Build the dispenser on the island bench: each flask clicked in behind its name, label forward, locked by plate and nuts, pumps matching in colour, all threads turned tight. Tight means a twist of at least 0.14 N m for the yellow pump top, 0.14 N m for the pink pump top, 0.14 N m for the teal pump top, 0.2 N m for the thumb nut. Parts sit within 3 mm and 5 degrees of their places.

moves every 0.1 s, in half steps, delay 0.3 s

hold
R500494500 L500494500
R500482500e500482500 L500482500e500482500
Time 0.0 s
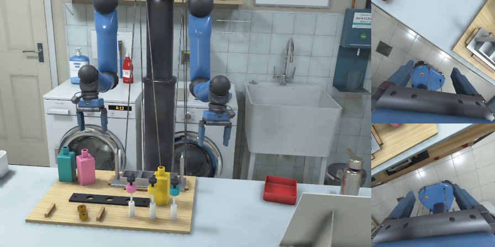C521 R411652612507599486404510528094e412619697 L532652583493599487405489469094e522617666

R500470500e501468502 L500470500e500468500
R501472502e501468502 L500472500e501468502
R499486503e501482502 L499484503e501482502
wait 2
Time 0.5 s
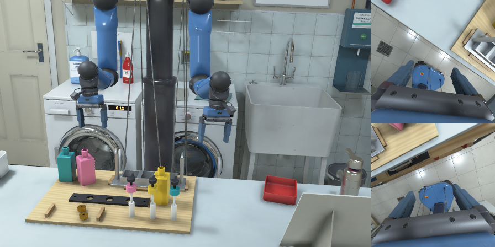C521 R411647612507599486404510528094e412615696 L532647583493599487405489469094e522614666

hold
hold
R492492501495504504460 L494496502496500501460
R477486502490508508460 L484494508493500503460
R459478505482512515460 L469494519486502503460
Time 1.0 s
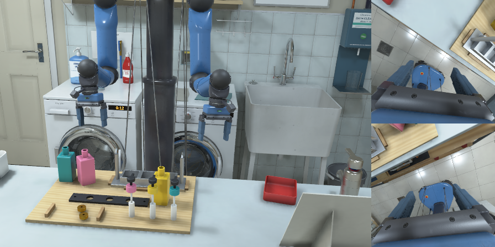C521 R411646612507599486404510528094e412613697 L532646584493599487405489469094e522611667

R440470506473518523500 L454494526479504506500
R419460508462524530465 L438492535471506507500
R405450509455528532500 L424490542464510507467
R399444511451530534500 L417492547461516504500
R402442512451528534500 L414494548458520503500
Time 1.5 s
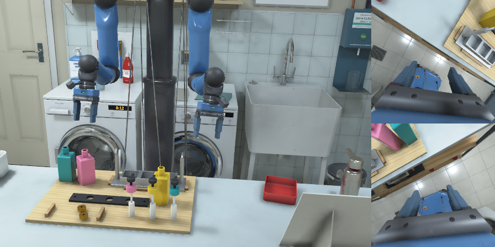C521 R397640613486593466408501540053e413612708 L522645589489595471405481475064e519613682

R414448512456524530500 L412496549456526498500
R432456507464518523500 L414498548456530491500
R454470503474512516500 L420504544454532488500
R471484503485508510500 L429508538455532483500
R487494501491504505500 L442512533461528483500
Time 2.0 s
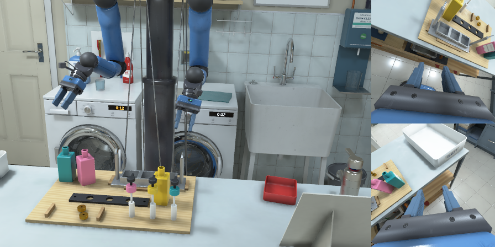C521 R373625616453564440421499561046e419608727 L498643602480577440403478504046e525607715

R496498500 L452514527468524484500
L468514517479516489500
L482512509487510494500
L493506503492506497500
R500500500 L496502501
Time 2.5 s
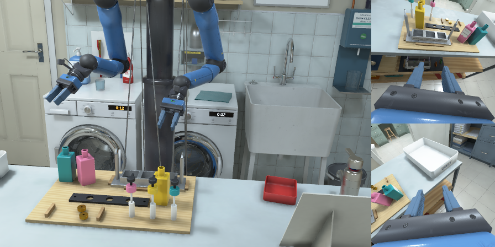C521 R369623617448557437423500563046e421607729 L484646610474559423405497530046e543601721

hold
hold
hold
B505503501
B513509503
B521516504
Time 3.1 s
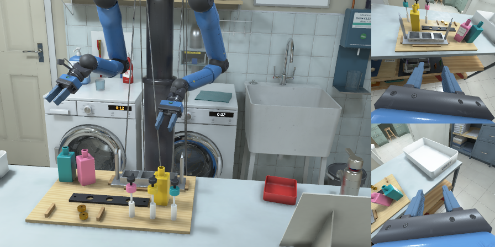C521 R369623617448557437423500564046e421607729 L482647611472556422406500534046e546601720

B528521506
B534525507
B538527508
B539528507
B537527507
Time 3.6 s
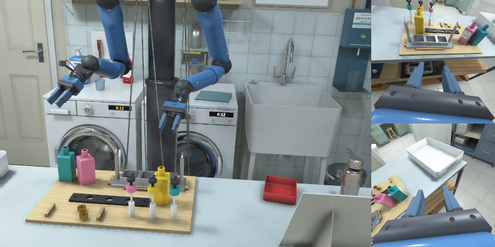C521 R374623608449557436422501562046e425607720 L488647603473555421405501532046e551601712

B532524507
B527519506
B520514504
B512509503
hold
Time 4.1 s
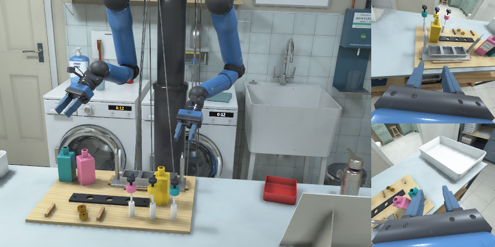C521 R392623579451557435420500560046e439607693 L505647578475556421404500530046e565601689

hold
hold
hold
hold
hold
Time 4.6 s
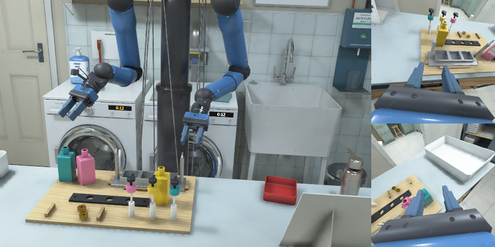C521 R395623574451557434420500560046e441607689 L509647574476556421404500529046e567601686

hold
hold
hold
hold
R507504495500502500500 L510494498500496500500
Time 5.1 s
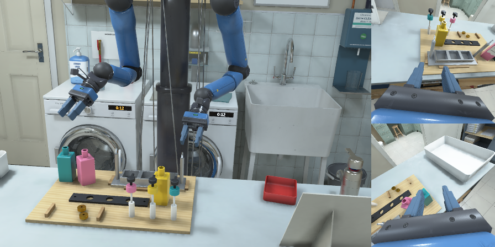C521 R395623574451557434420500560046e441607689 L509647574476556421404500529046e567601686

R519510482502504499500 L525490493502490499500
R535518467502506499500 L544484487504484499500
R549524455501510497500 L564476482504476500500
R564534443503514497500 L586466478503466501500
R572538436503516497500 L601458474502460499500
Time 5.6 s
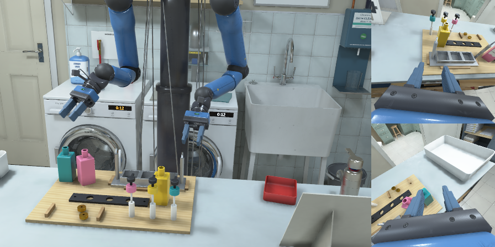C521 R398625572450558436421500561046e436608686 L512645574480556420403500524046e565600688

R567534440503516497500 L610454473504458499500
R556528451503512497500 L615452471502456499500
R540520465501508497500 L616452472499456498500
R524512480502504499500 L608454475499458498500
R510504492 L593460481497462499500
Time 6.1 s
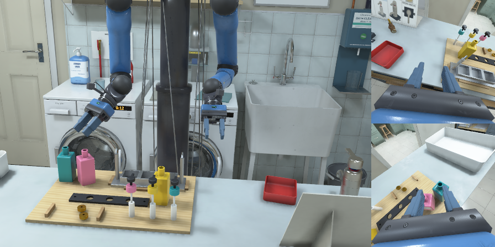C521 R415634557443560444430500572046e432613665 L538635567508559420400500490046e549602692

L575468484497470497500
L551476489497478499500
L531484492497486499500
L516494496499494498500
hold
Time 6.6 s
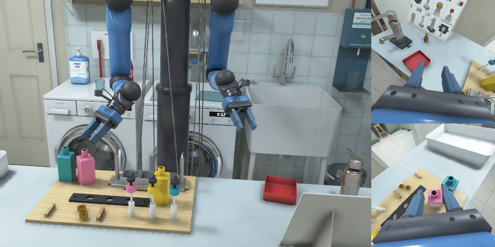C521 R420636553442561446432500574046e433613660 L562625562533558425408500460046e540606684

hold
hold
R497508497
R493518492
R489530487499502498500
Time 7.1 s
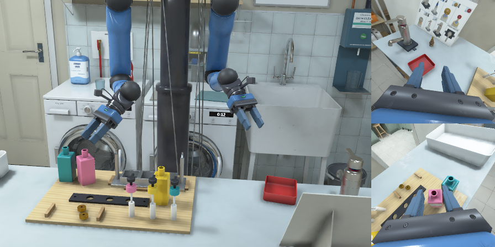C521 R420636553442561446432500573046e433613660 L566623561538557427411500454046e539607681

R487540483
R486542486
R489536489
R493524494
R497514497
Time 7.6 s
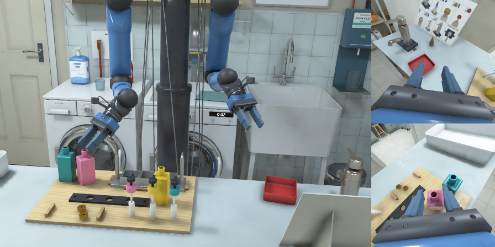C521 R416645549442561447433501574046e433613659 L566623561538557427411500454046e539607681

hold
hold
hold
hold
R500500500500500500460
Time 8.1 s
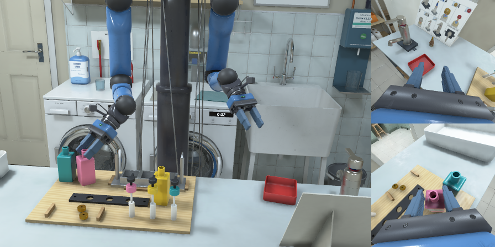C521 R415649548442561447433501574046e433613658 L566623561538557427411500454046e539607681

R500500500500500500460
R500500500500500500460
hold
hold
R500498500500500500468
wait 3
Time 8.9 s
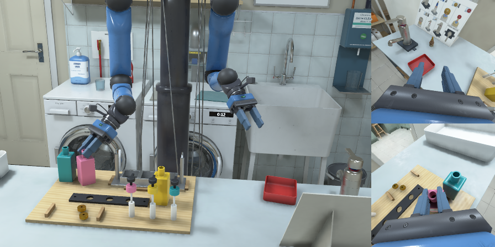C521 R416649548442561447433501574021e433613658 L566623561538557427411500454046e539607681

R500492500501498502500
R500482500501496502500
R504466500500490500500
R512452498500482500500
R528450489498474501500
R549458481498468501500
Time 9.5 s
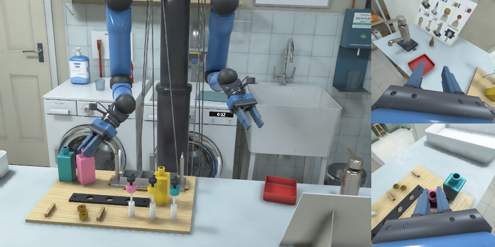C521 R416647548442561446432500573021e433613658 L566623561538557427411500454046e539607681

R572474475500464500500
R587490469500462500500
R594496466500462500500
R596500465500462500500
R597500467500462500500
